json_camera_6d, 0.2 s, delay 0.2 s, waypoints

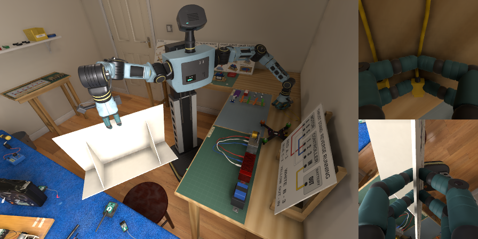R -260 17 672, 0 68 73, -44 -66 61, 0, tips 18 -6 130, 19 6 130, -19 5 130, -19 -6 130. L 785 -80 1309, 8 78 62, -99 15 -6, 0, tips 19 4 108, 19 -7 108, -19 -14 108, -19 13 108. Base. Camera 800, -8 -78 -62
{"right": {"position": [-0.260, 0.017, 0.672], "rotation": [-0.896, 0.325, -0.302, -0.444, -0.658, 0.609], "gripper": 0.000, "thumb": [0.018, -0.006, 0.130], "index": [0.019, 0.006, 0.130], "middle": [-0.019, 0.005, 0.130], "ring": [-0.019, -0.006, 0.130]}, "left": {"position": [0.785, -0.080, 1.309], "rotation": [0.137, 0.606, -0.784, -0.988, 0.145, -0.061], "gripper": 0.000, "thumb": [0.019, 0.004, 0.108], "index": [0.019, -0.007, 0.108], "middle": [-0.019, -0.014, 0.108], "ring": [-0.019, 0.013, 0.108]}, "base": [0.000, 0.000, 0.000]}

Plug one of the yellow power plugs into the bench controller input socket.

{"right": {"position": [-0.261, 0.016, 0.671], "rotation": [-0.892, 0.331, -0.307, -0.452, -0.663, 0.597], "gripper": 0.001, "thumb": [0.018, 0.023, 0.111], "index": [0.019, -0.034, 0.092], "middle": [-0.018, -0.035, 0.091], "ring": [-0.019, 0.035, 0.091]}, "left": {"position": [0.784, -0.080, 1.310], "rotation": [0.124, 0.608, -0.784, -0.989, 0.141, -0.048], "gripper": 0.000, "thumb": [0.019, -0.009, 0.096], "index": [0.019, 0.014, 0.089], "middle": [-0.019, 0.006, 0.091], "ring": [-0.019, -0.006, 0.091]}, "base": [0.000, 0.000, 0.000]}
